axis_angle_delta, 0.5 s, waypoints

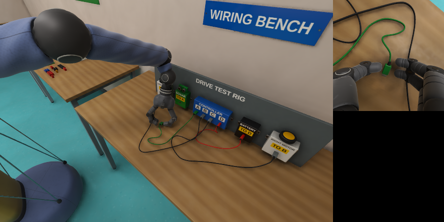R 834 -507 14, -32 -14 -94, -64 76 11, 29, tips 0 -27 159, 15 25 160, -15 25 160. Base. Camera 501 -992 648, 45 58 -67, 78 -62 -1

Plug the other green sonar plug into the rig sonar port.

position: -0.2 -0.1 -0.5; rotation: 0.62 -0.78 -0.01 0.1; gripper: 2.7; thumb: 0.0 0.3 0.0; index: 0.0 -0.2 0.0; middle: 0.0 -0.2 0.0
base: 0.0 0.0 0.0
